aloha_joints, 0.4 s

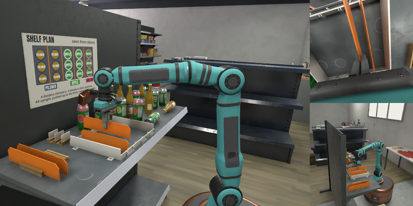R joints -23 2 94 0 84 26, 631 240 94, 0 1 -100, 5 100 1, 2. Base. Camera 98 1011 460, 34 -90 -26, -93 -36 4
[-0.395, 0.035, 1.641, 0.008, 1.463, 0.447, 0.02, 0.000, 0.000, 0.000]

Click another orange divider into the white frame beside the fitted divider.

[-0.357, -0.003, 1.719, 0.001, 1.421, 0.401, 0.00, 0.000, 0.000, 0.000]
